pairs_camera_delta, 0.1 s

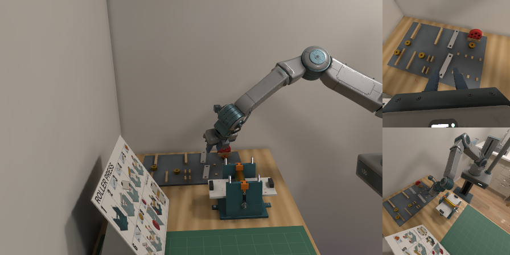R 84 78 1508, -21 51 83, 92 -18 34, 32. Base. Camera 753, -4 -93 -35

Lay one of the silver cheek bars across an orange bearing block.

position x=-15 y=+19 z=+31 rotation rx=-2.6 ry=+14.9 rz=+4.7
